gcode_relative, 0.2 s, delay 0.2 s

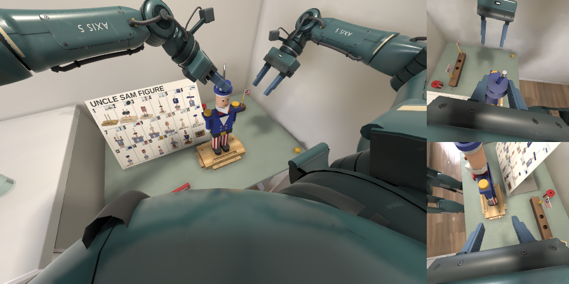R 440 -430 284, 4 56 -83, 100 -7 1, 59. L 432 -251 352, -12 -70 -70, -99 17 0, 39. Base. Head -29 52. Camera 95 -36 574, 54 -30 -78, -48 -88 0

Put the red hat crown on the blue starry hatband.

T2 G91 G1 X0.5 Y2.0 Z1.5 A0.0 B0.0 C0.0 S50.9
